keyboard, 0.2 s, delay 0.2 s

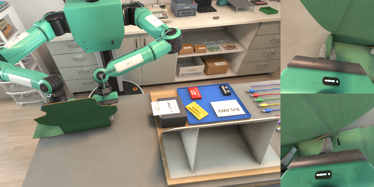R -349 629 431, 22 89 -40, -98 18 -12, 0. L -180 637 473, 9 83 -55, -98 0 -17, 9. Base. Camera 659, -4 71 70, 100 5 0

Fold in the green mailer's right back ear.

R> a15 r16 w19 i1 L> x9
